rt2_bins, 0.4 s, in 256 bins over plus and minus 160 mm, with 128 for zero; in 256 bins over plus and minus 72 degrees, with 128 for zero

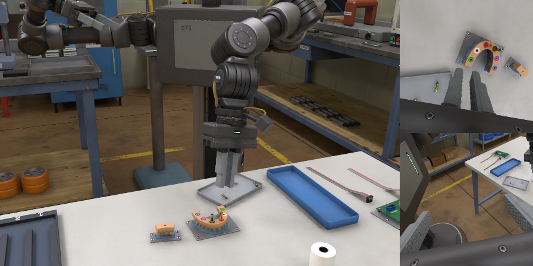R 379 -227 339, -8 90 -42, 99 13 10, 110. L 737 218 78, 30 -1 -95, 69 -68 23, 13. Camera 1464 377 480, -89 -26 -37, -28 96 0

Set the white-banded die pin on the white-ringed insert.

0 128 128 128 128 128 128 0 66 120 111 129 148 126 226
